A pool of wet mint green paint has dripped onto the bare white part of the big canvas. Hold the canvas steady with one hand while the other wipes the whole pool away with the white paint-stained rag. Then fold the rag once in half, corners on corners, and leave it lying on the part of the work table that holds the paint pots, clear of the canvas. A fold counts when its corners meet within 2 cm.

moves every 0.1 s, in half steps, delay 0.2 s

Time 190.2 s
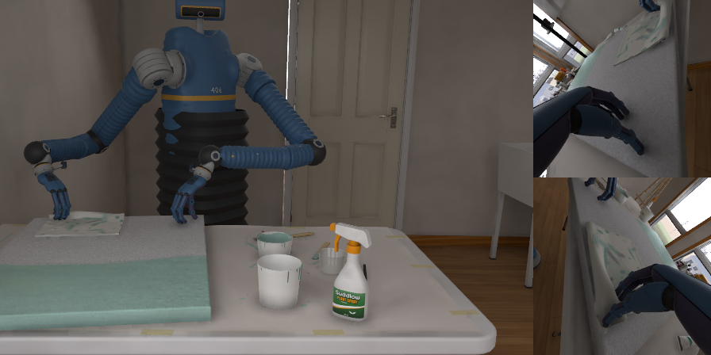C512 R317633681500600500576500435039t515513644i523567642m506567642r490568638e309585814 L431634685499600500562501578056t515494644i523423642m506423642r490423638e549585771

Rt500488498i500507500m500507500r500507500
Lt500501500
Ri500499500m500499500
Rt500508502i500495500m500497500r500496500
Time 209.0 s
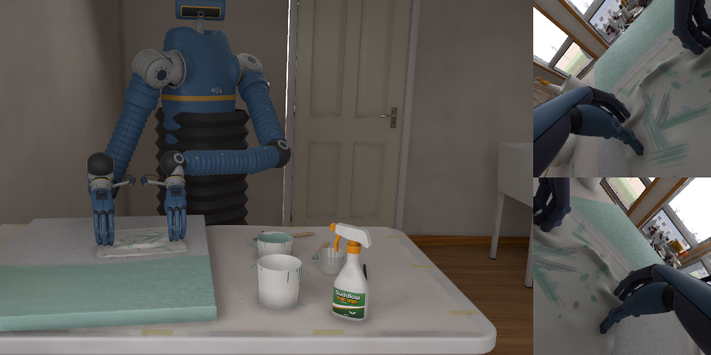C512 R380634621500600501529500404050t515504643i523569642m506569642r490569638e337623751 L427633635499600500471499596049t514494644i523430642m506430642r490431638e511583744

Rt500501500i500495500m500495500r500495500 Li500505500m500505500r500505500
Ri500495500m500495500r500495500 Li500505500m500505500r500505500
Ri500495500m500496500r500495500 Li500505500m500505500r500505500
Ri500495500m500496500r500495500 Li500505500m500505500r500505500
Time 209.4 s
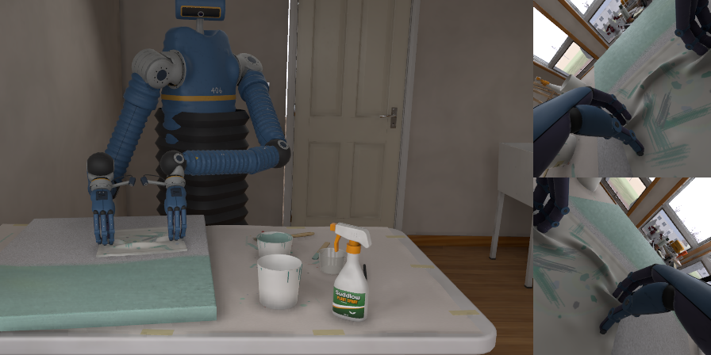C512 R380634621500600501529501404043t515504643i523562642m506562642r490562638e337623751 L427633635499600500471499596043t514495643i523437642m506437642r490438638e511583744

Rt500501500i500495500m500496500r500495500 Li500505500m500505500r500505500
Ri500495500m500496500r500495500 Li500505500m500505500r500505500
Ri500495500m500496500r500495500 Li500505500m500505500r500505500
Ri500495500m500496500r500495500 Li500505500m500505500r500505500
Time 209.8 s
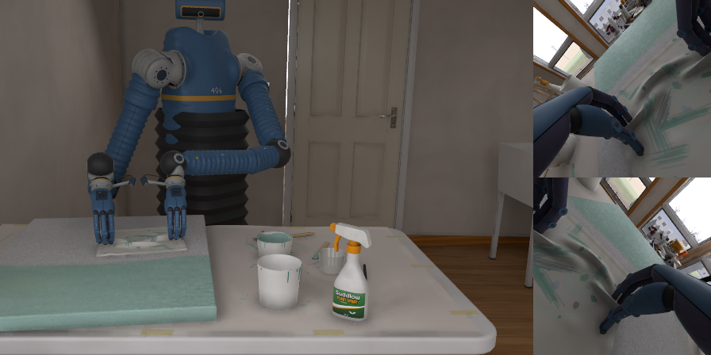C512 R380634621500600501529501404039t515504643i523557642m506558642r490556638e337623751 L427633635499600501471499596038t514495643i523442642m506442642r490444638e511583744

Ri500495500m500496500r500495500 Li500505500m500505500r500505500
Ri500495500m500496500r500495500 Li500505500m500505500r500505500
Ri500495500m500496500r500495500 Li500505500m500505500r500505500
Ri500495500m500496500r500495500 Li500505500m500505500r500505500
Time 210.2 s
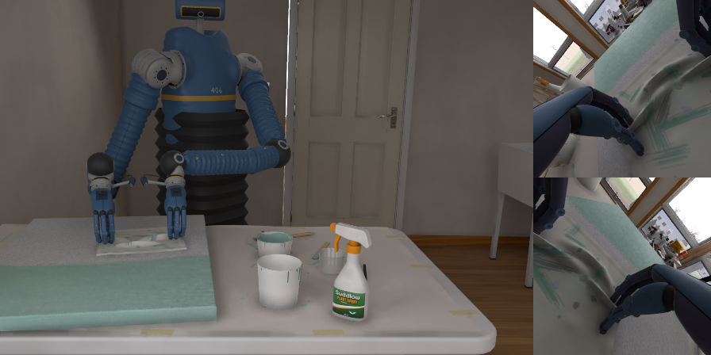C512 R380634621500600501529501404032t515504643i523550642m506552642r490549638e337623751 L427633635499600501471499596031t514495643i523449642m506449642r490451638e511583744

Ri500495500m500496500r500495500 Li500505500m500505500r500505500
Ri500495500m500496500 Li500505500m500505500
Rm500496500 Lt500498500i499500500m499500500
Rm500496501 Lt501492501i499502498m500501499
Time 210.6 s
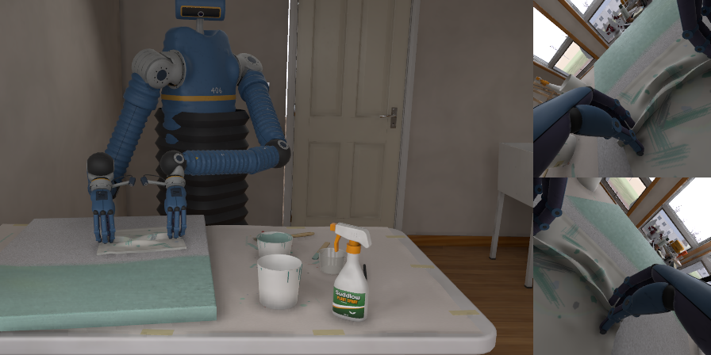C512 R380634621500600501529501404027t515504643i523544642m506547642r490543638e337623751 L427633635499600501471499596024t515495643i523456642m506456642r490457638e511583744

Rm500501500 Lt501485502i499505497m500502498
Rt500508501i499496498m500500499 Lt501481502i499507497m500504498
Rt500514502i498493497m500498498
Rt500518502i497492496 Lt501484502i499504499m500504500
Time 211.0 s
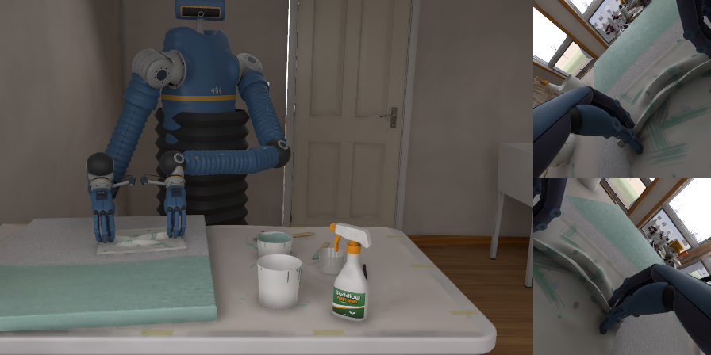C512 R380634621500600501529501404024t515504643i523541642m506544642r490542638e337623751 L427633635499600501471499596017t514491644i522460640m506458640r490458638e511583744

Rt500517502m500496499 Lt501485501i499505499m500504500
Rt501515502i499498499m500496500
Rt501515502m500496500 Lt501484501
Rm500497499
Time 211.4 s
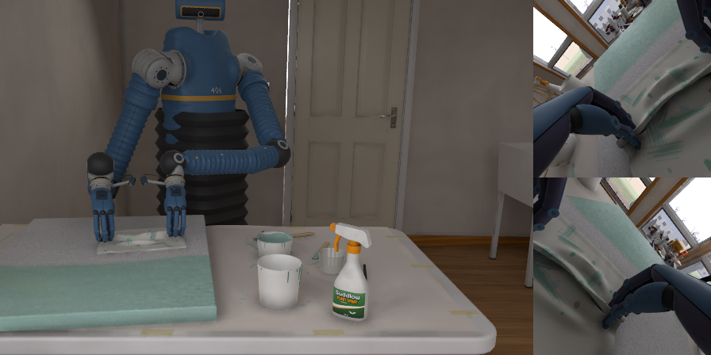C512 R380633621500600501529501404011t514512644i521535640m506541640r490542638e337623751 L427633635499600501471499596008t514485644i522463640m506462640r490458638e511583744

hold
R502500500 L502502502
R500478500 L504480503
R498452500t501514501 L505454503
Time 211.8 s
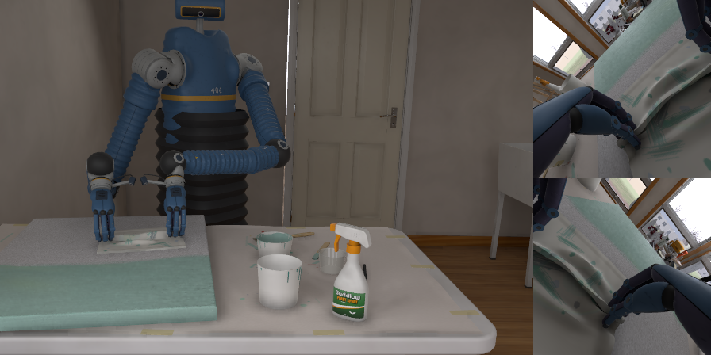C512 R380633621500600501529501404009t514513645i522536640m506538640r490542638e337623751 L427633635499600501471499596007t514485644i522464640m506462641r490458638e511583744

R498430502 L505430503t501486501e512474484
R497418504 L503418505e510468480
R497412504t501511500i498495497 L501412504e506468479
R499410504 L501410504t501487500e513450468
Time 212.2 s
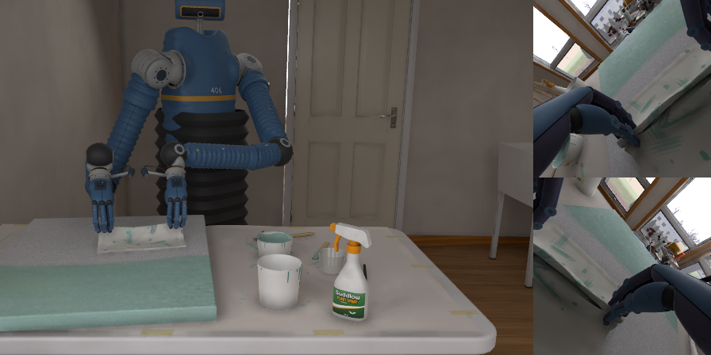C512 R380624620500600500529500404006t515517645i522538641m506539640r490542638e336622748 L428624635499600500471500596005t514482645i523462641m506461641r490458638e513581743

R499410504t501512500 L502410502e520432461
R500410502 L500410502e516432463
R500410502 L500410502e516424463
R500418502 L499416504t501486500e515428466
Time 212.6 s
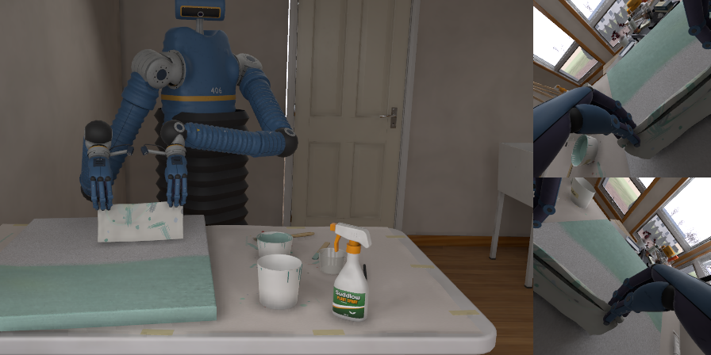C512 R380606621500600500529500404006t515517645i522538641m506539641r490542638e333621738 L428606635499600500471500596005t514481645i523462641m506461641r490458638e518571737

R500444502 L502446502e507454479
R499478504t500512501 L501480504
hold
hold
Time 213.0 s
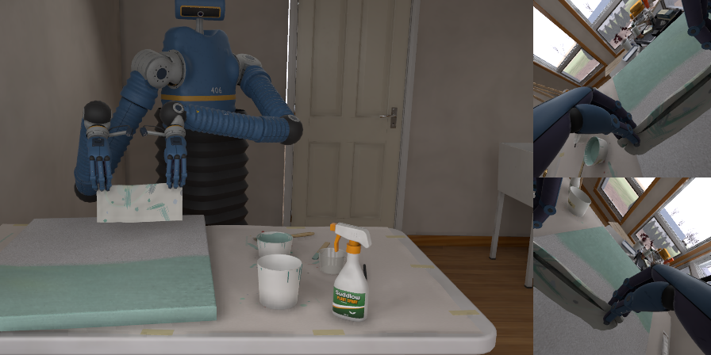C512 R380593620500600500529500404006t515518645i522538641m506539641r490542638e331618727 L428593635500600500471500596005t514481645i523462641m506460642r490458638e521558731

L500496502
hold
hold
hold
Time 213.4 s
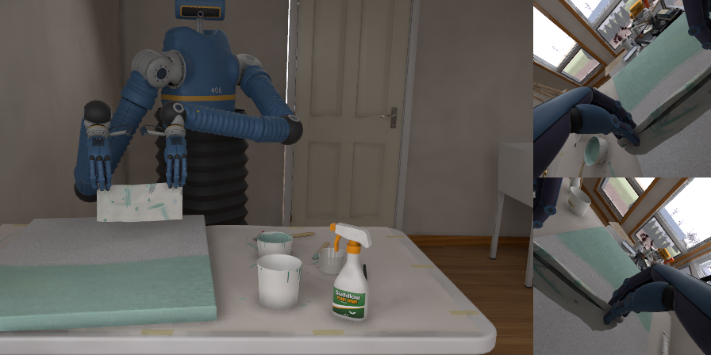C512 R380593621500600500529500404006t515518645i522539641m506539641r490542638e331618727 L428593635499600500471500596005t514481645i523462641m506460642r490458638e521558731

hold
hold
hold
hold
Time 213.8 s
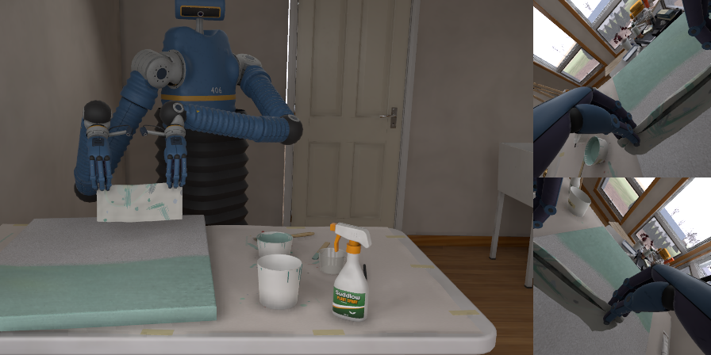C512 R380593621500600500529500404006t515518645i522539641m506539641r490542638e331618727 L428593635499600500471500596005t514481645i523462641m506460642r490458638e521558731

hold
hold
hold
hold
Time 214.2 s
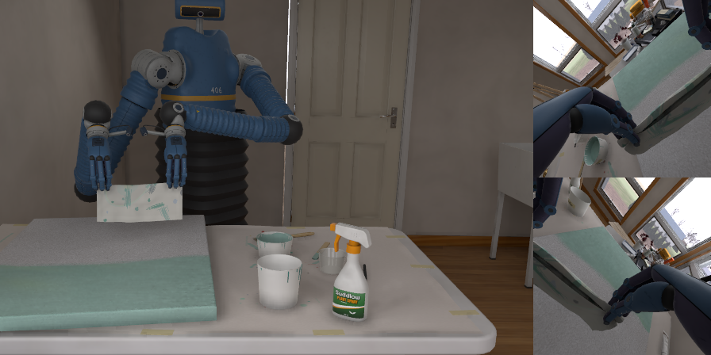C512 R380593621500600500529500404006t515518645i522539641m506539641r490542638e331618727 L428593635499600500471500596005t514481645i523462641m506460642r490458638e521558731

hold
hold
hold
hold
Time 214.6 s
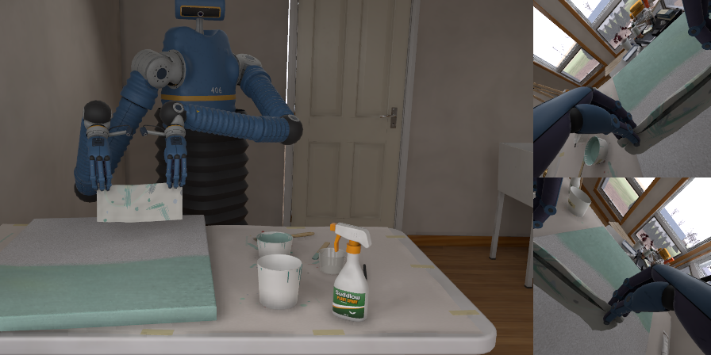C512 R380593621500600500529500404006t515518645i522539641m506539641r490542638e331618727 L428593635499600500471500596005t514481645i523462641m506460642r490458638e521558731

hold
hold
Re470484498
R500494502e435464499
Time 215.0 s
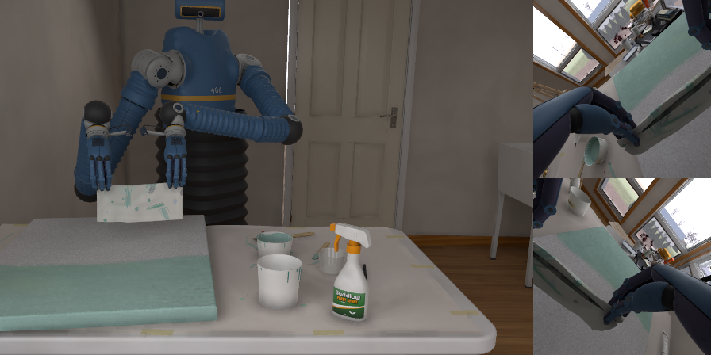C512 R380593621500600500529500404006t515518645i522539641m506539641r490542638e331618727 L428593635499600500471500596005t514481645i523462641m506460642r490458638e521558731

Re419452497
Re421448498
Re423446498
Re426442495
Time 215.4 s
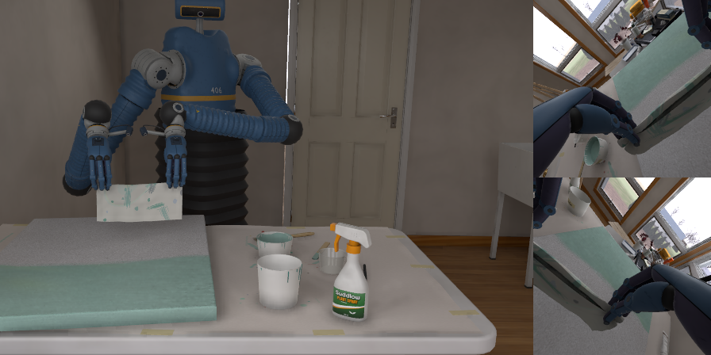C512 R380592620500600500529500404006t515518645i522539641m506539641r490542638e320611726 L428593635499600500471500596005t514481645i523462641m506460642r490458638e521558731

Re427438495
Re430436493
Re448450493
hold
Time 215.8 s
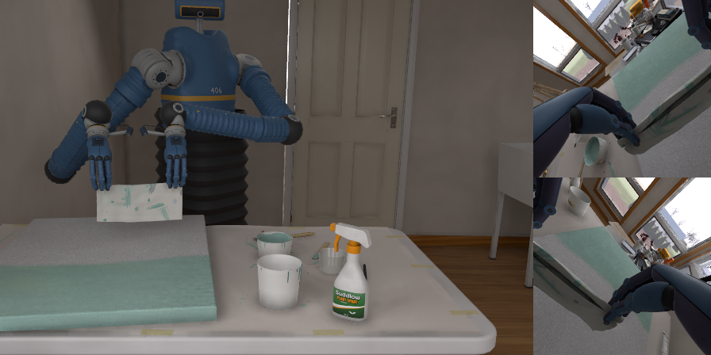C512 R380593620500600500529500404006t515518645i522539641m506539641r490542638e304599725 L428593635499600500471500596005t514481645i523462641m506460642r490458638e521558731

R502496502
hold
hold
hold
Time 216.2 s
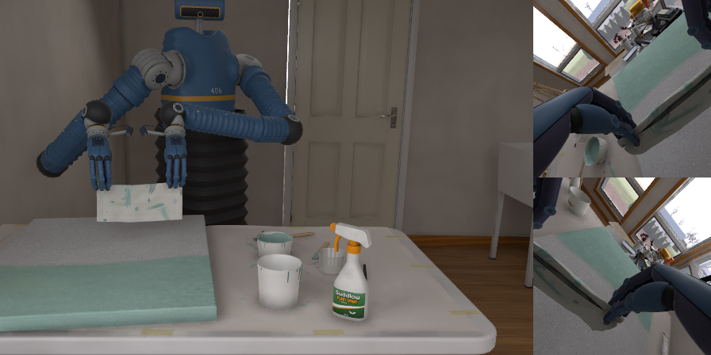C512 R380593620500600500529500404006t515518645i522539641m506539641r490542638e298593724 L428593635499600500471500596005t514481645i523462641m506460642r490458638e522558731

hold
R507496504 L507496504e501490496
R545488509500502500500 L547488508500502500500e543458501
R587478516 L590480511e578452517
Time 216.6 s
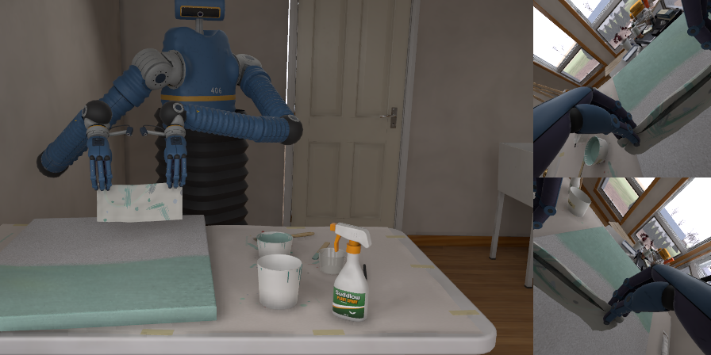C512 R380593620500600500529500404006t515518645i522539641m506539641r490542638e298593724 L428593635499600500471500596005t514481645i523462641m506460642r490458638e522558731

R610474519500504502500 L614474512500504500500e586468530
R612476520 L616476514e582478538
R608474519500504500500 L614474514500504500500e587448535
R606474518 L612474513e584440536
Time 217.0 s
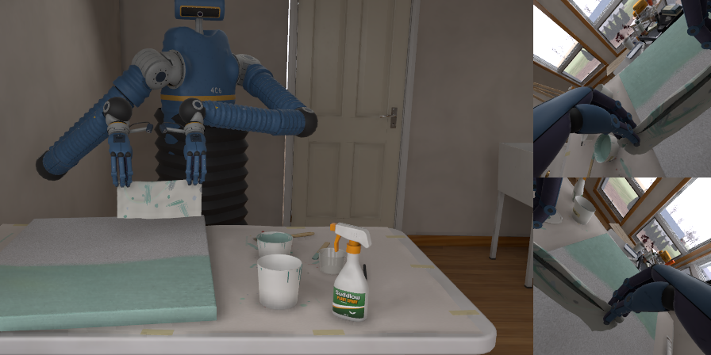C512 R395590623500600500527500404006t515518645i522539641m506539641r490542638e302593713 L443590636500600500473500596005t514481645i523462641m506460642r490458638e536551735

R608476519500502498500 L610474513500504500500e574462544
R610478521500502498500 L609478515e567484551
R609480525500504498500 L610482519500504500500e564488554
R608484529 L612486524e563490558
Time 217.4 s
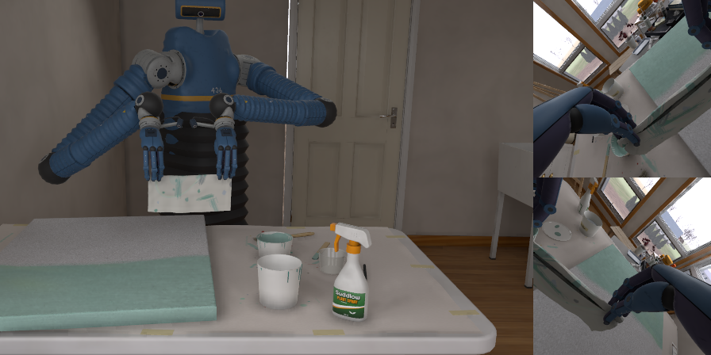C512 R420585626500600500524500403006t515518645i522539641m506540641r490542638e313592692 L469585639500600500476500597005t514481645i523462641m506460642r490458638e554542744

R608486533500502500500 L611486527500504500500e561488560
R607488535500504500500 L608488531e558492563
R606492539 L608492533500502500500e555494567
R605496543500502498500 L605496536500504500500e546514571
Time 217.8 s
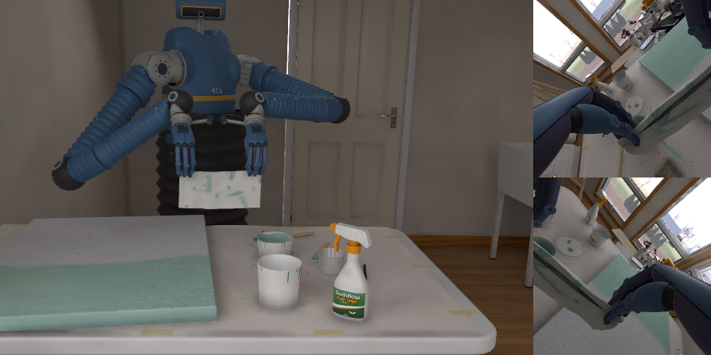C512 R443583632499600500522500402006t515518645i522539641m506540641r490542638e332593676 L493583643500600500478500598005t515481645i523461641m506460642r490458638e569539757

R603498544500502498500 L606498539
R605498547e593490454 L606500541500504500500
R601498546500502500500e561436415 L600500540
R593498542500504500500e547402393 L595500536500502500500
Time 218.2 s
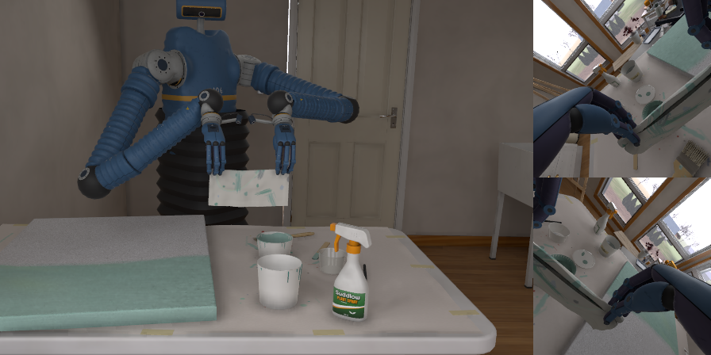C512 R466583640500600500520500402006t515518645i522539641m506540641r490542638e356599668 L515583650500600500480500598005t515481645i523461641m506460642r490458638e580540773

R588500539e553400403 L591500535500502500500
R588500539502502498500e564410418 L590502537500504500500
R589500541502504498500e582418433 L592502540
R594504547e593426446 L597504543500504500500
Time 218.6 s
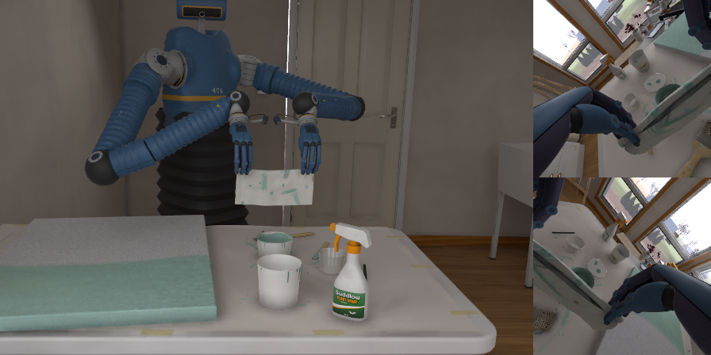C512 R486583648499600499518499402006t514518645i522539641m506540641r490542638e370582649 L535584657500600500482500598005t515481645i523461641m506460642r490458638e589539788

R597508553500502498500e601434458 L600508548
R597512555500502498500e608448474 L600512550500502500500
R594516557502504498500e611460487 L598516551500502500500
R592520560e611470499 L593522554500504500500
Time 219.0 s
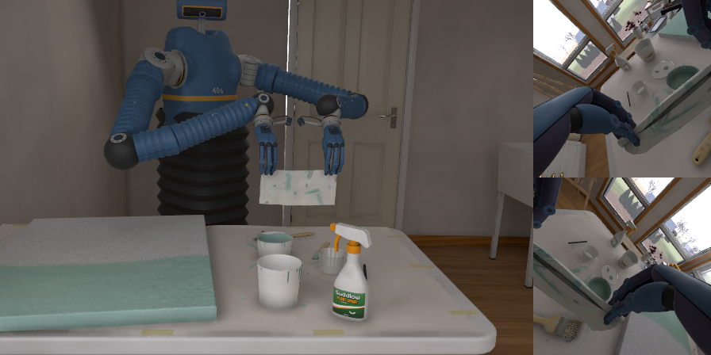C512 R506585657500600499516499401006t514518645i522539641m506540641r490542638e389567637 L556586665500600500484500599005t515480645i523461641m506460642r490458638e595537803

R589524562502502498500e608482511 L590526556500504500500
R588528566500502498500e606492520 L588528559
R586532565500504500500e604500528 L587530561500502500500
R586532565e603506536 L587532561500504500500
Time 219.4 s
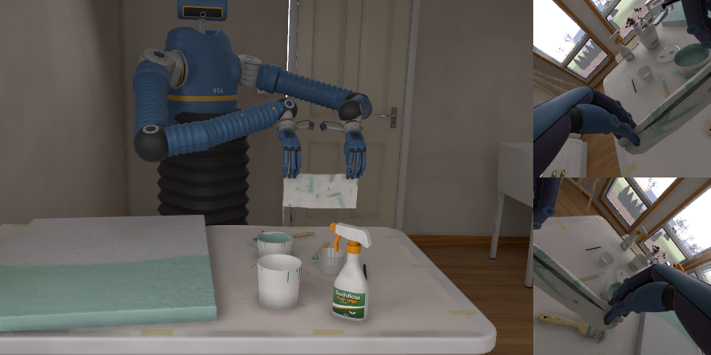C512 R526591669500600500513500401006t514518645i522539641m506540641r490542638e412560635 L576591676500600500487500599005t515480645i523461641m506460642r490458638e599537818

R584534567500502498500e601496536 L585534561
R584534567500502498500e602466528 L585534561500504498500
R582532564e607442525 L584532559
R583530562500504498500e610430529 L584532559500502500500
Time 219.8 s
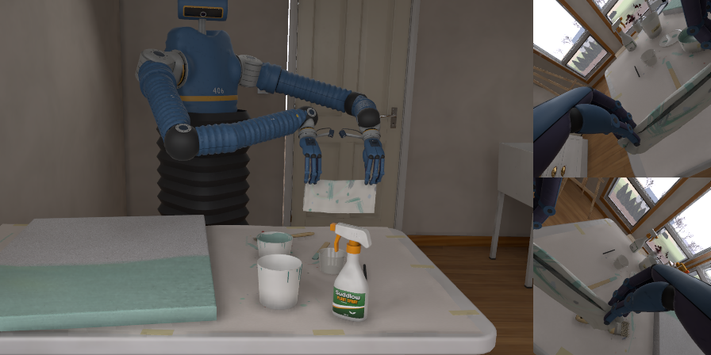C512 R542597681500600500511500401006t514518645i522539641m506540641r490542638e434559642 L592598687499600500489500599005t515480645i523461641m506460642r490458638e601537833

R567526553e590442529 L567528549500502500500
R533510527e549468519 L535512526
R505500505
hold
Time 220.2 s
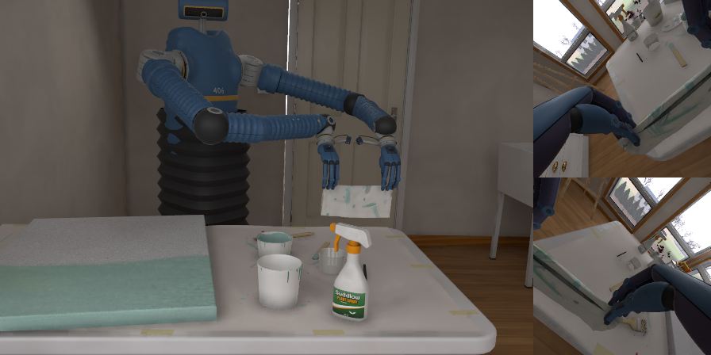C512 R561605695500600499509499400006t514518645i522539641m506540641r490542638e455547647 L611606699500600500491500600005t515480645i523461641m506460642r490458638e601538844

R494496499 L495494497
hold
R500496502 L500496502
hold
